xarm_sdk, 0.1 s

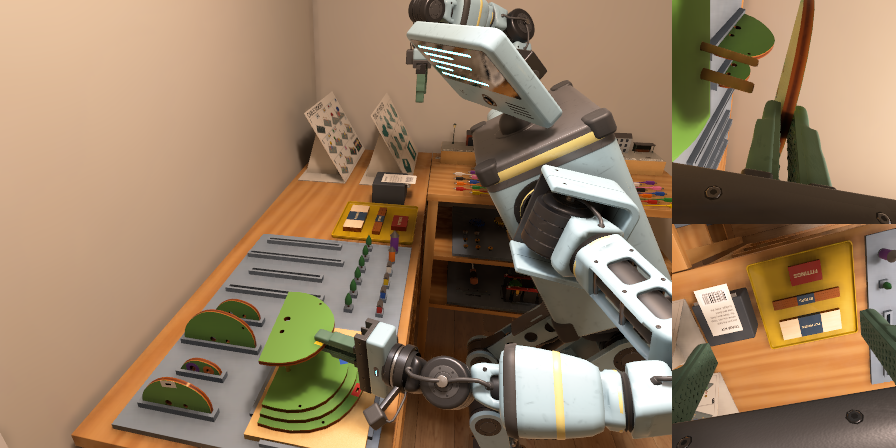R 352 -251 395, 0 0 -100, 0 100 0, 110. L 445 483 137, 95 -30 -7, 8 4 100, 7. Base. Camera 288 1016 635, 21 -86 -46, -97 -23 -2
right.set_servo_cartesian([351.7, -250.8, 395.0, 179.9, 0.0, 180.0])
right.set_gripper_position(850)
left.set_servo_cartesian([445.5, 483.0, 136.7, 93.9, 3.5, 72.7])
left.set_gripper_position(58)
base.move(0.0, 0.0, 0.0)

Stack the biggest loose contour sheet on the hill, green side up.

right.set_servo_cartesian([351.6, -251.1, 395.0, 180.0, 0.0, 180.0])
left.set_servo_cartesian([441.6, 485.3, 126.3, 92.0, 0.6, 70.4])
left.set_gripper_position(0)
base.move(0.1, 0.1, 0.0)
